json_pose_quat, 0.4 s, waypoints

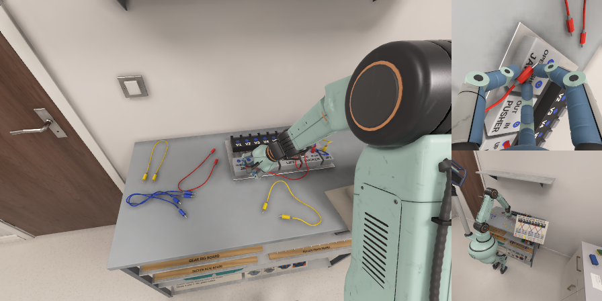R 510 59 922, 37 35 -86, 91 2 40, 23, tips 0 -19 147, 17 10 147, -17 10 146. Base. Camera 51 202 1523, 67 -7 -74, -10 -99 0
{"arm": {"position": [0.510, 0.059, 0.922], "rotation": [0.020, 0.646, 0.715, 0.265], "gripper": 0.023, "thumb": [0.000, -0.019, 0.147], "index": [0.017, 0.010, 0.147], "middle": [-0.017, 0.010, 0.146]}, "base": [0.000, 0.000, 0.000]}

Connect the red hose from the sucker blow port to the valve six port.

{"arm": {"position": [0.508, 0.056, 0.919], "rotation": [-0.020, 0.525, 0.718, 0.456], "gripper": 0.024, "index": [0.016, 0.010, 0.147], "middle": [-0.018, 0.009, 0.147]}}
